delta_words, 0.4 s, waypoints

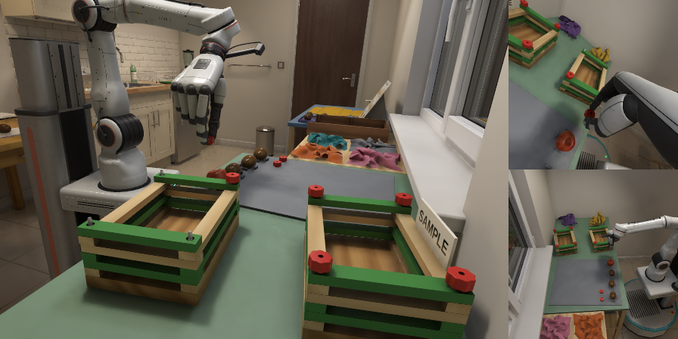R -108 173 762, 1 100 1, -31 1 -95, 9, tips 22 46 176, 22 89 178, 9 64 89, -14 61 80, -31 59 72. Base. Camera 347, 1 32 95, 100 -4 0

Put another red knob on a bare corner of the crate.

R left 62 down 1 near 76 tipnear 1 cw 6 close 9t501512497i501489497m500500501r500500500l501500500 B500500500
